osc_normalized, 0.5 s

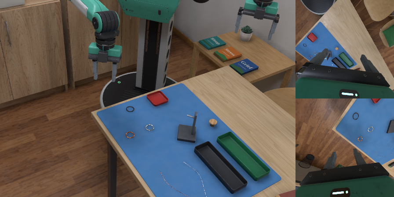R 751 32 216, 18 4 -98, -16 99 1, 56. L 491 512 373, 0 0 -100, 0 100 0, 110. Camera 1748 441 1039, -74 -18 -65, -29 95 7

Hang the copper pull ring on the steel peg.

[0.205, 0.481, -0.532, 0.040, -0.234, 0.189, -0.01, -0.001, 0.001, 0.000, 0.000, 0.000, 0.000, -1.00]
